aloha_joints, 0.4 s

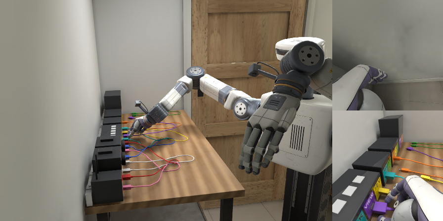R joints 11 109 -29 113 -133 80 -14, 427 -660 37, 56 -34 -75, -52 -85 0, 15, tips 15 26 124, 15 68 125, 7 44 73, -10 41 66, -21 39 59. L joints 112 35 -72 85 77 -98 47, 602 170 277, 0 0 -100, -100 0 0, 96, tips 15 12 123, 21 -106 124, 4 -106 125, -13 -107 122, -28 -104 102. Torso joints 540. Base. Camera 1104 463 551, -61 -74 -29, -77 64 -2
[1.946, 0.611, -1.251, 1.485, 1.336, -1.709, 0.822, 1.00, 0.015, 0.012, 0.123, 0.021, -0.106, 0.124, 0.004, -0.106, 0.125, -0.013, -0.107, 0.122, -0.028, -0.104, 0.102, 0.197, 1.895, -0.506, 1.965, -2.317, 1.394, -0.246, 0.16, 0.015, 0.026, 0.124, 0.015, 0.068, 0.125, 0.007, 0.044, 0.073, -0.010, 0.041, 0.066, -0.021, 0.039, 0.059, 0.540, 0.000, 0.000, 0.000]

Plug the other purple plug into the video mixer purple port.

[1.946, 0.611, -1.251, 1.485, 1.336, -1.709, 0.822, 1.00, 0.015, 0.012, 0.123, 0.021, -0.106, 0.124, 0.004, -0.106, 0.125, -0.013, -0.107, 0.122, -0.028, -0.104, 0.102, 0.245, 1.949, -0.651, 2.066, -2.458, 1.341, -0.034, 0.16, 0.014, 0.026, 0.125, 0.015, 0.068, 0.125, 0.007, 0.044, 0.074, -0.010, 0.041, 0.066, -0.021, 0.039, 0.059, 0.540, 0.000, 0.000, 0.000]
